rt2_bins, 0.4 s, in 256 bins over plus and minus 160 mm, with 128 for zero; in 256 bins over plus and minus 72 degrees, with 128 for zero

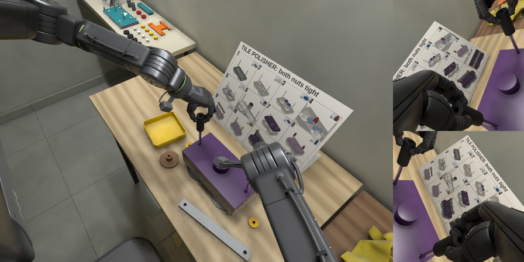R 501 -98 212, 2 0 -100, 87 50 1, 16, tips 13 24 104, 20 51 105, 5 53 105, -8 35 47, -18 35 43. L 496 110 212, 2 2 -100, -87 50 -1, 15, tips 13 -24 105, 20 -50 105, 5 -53 105, -9 -36 47, -18 -35 43. Base. Camera 213 -239 724, 38 49 -79, 80 -60 0

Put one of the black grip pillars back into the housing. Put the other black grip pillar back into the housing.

0 128 128 123 127 129 128 253 128 128 128 128 128 128 128 128 128 128 128 128 128 128 128 128 128 124 128 128 128 255 128 128 128 128 128 128 128 128 128 128 128 128 128 128 128 128 128 128
